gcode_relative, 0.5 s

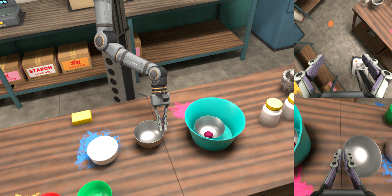R 536 -532 81, 35 -53 -77, -73 -67 12, 6. L 389 329 511, 39 14 -91, 11 -99 -11, 106. Camera 911 -1159 913, -43 61 -67, 85 52 -8

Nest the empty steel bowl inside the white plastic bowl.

T1 G91 G1 X-0.7 Y0.1 Z19.5 A0.0 B0.0 C0.0 S0.0
